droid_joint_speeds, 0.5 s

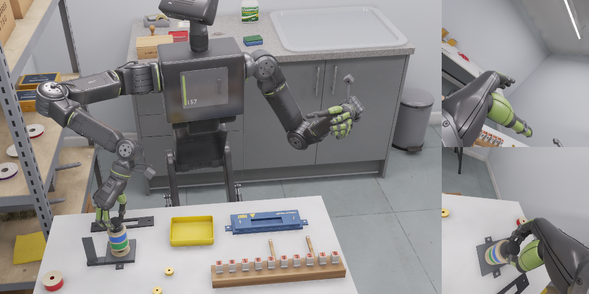R joints 111 59 -125 116 -123 83 -67, 467 -344 989, -1 0 -100, 62 -78 0, 26, tips 16 26 124, 26 66 126, 6 67 125, -10 42 56, -22 41 51. L joints 11 24 36 118 100 -63 39, 431 293 1227, 24 -97 9, -92 -26 -29, 96, tips 15 12 123, 21 -106 124, 4 -106 125, -13 -107 122, -28 -104 102. Torso joints 472. Base. Camera 1606 -220 2023, -80 14 -58, 19 98 -3

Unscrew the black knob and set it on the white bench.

[0.06, 0.41, -0.01, 0.06, -0.08, -0.73, -1.27, 0.89, -0.001, 0.001, -0.002, 0.000, 0.000, 0.000, 0.000, 0.000, 0.000, 0.000, 0.000, 0.000, 0.000, 0.000, 0.000, 0.01, 0.01, 0.00, 0.00, 0.00, 0.00, 0.01, 0.00, 0.000, 0.000, 0.000, 0.000, 0.000, 0.000, 0.000, 0.000, 0.000, 0.000, 0.000, 0.000, 0.000, 0.000, 0.000, -0.003, 0.000, 0.000, 0.000]
